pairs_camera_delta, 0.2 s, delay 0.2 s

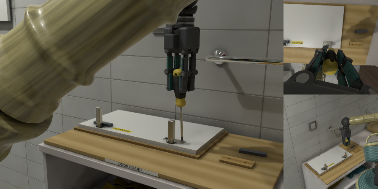R 103 -28 821, 1 98 21, 67 15 -72, 30. Camera 344, 0 -98 -21

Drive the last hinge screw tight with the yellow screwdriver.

position x=-1 y=+0 z=+8 rotation rx=+0.2 ry=+48.3 rz=+10.5 grip=-9
